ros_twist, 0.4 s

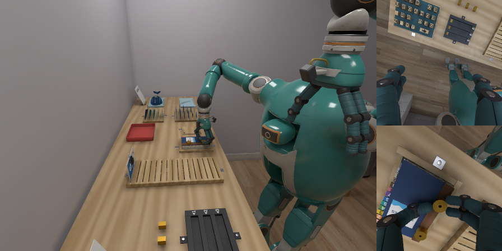R 290 -351 46, -1 0 -100, -31 95 1, 22, tips 0 -21 129, 12 19 130, -12 18 130. L 328 292 407, 0 0 -100, 0 -100 0, 126, tips 0 75 145, 12 -74 147, -12 -74 147. Base. Camera 707 560 580, -31 -86 -40, -94 34 0

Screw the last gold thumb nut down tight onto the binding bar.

right_twist: {linear: {x: 0.002, y: 0.005, z: 0.005}, angular: {x: 0.03, y: -0.01, z: 2.15}}
right_gripper: {position: 0.024}
right_thumb: {thumb_x: 0.000, thumb_y: 0.000, thumb_z: 0.000}
right_index: {index_x: 0.000, index_y: 0.000, index_z: 0.000}
right_middle: {middle_x: 0.000, middle_y: 0.000, middle_z: 0.000}
left_twist: {linear: {x: 0.000, y: 0.000, z: 0.000}, angular: {x: 0.00, y: 0.00, z: 0.00}}
left_gripper: {position: 0.126}
left_thumb: {thumb_x: 0.000, thumb_y: 0.000, thumb_z: 0.000}
left_index: {index_x: 0.000, index_y: 0.000, index_z: 0.000}
left_middle: {middle_x: 0.000, middle_y: 0.000, middle_z: 0.000}
cmd_vel: {linear: {x: 0.000, y: 0.000}, angular: {z: 0.000}}
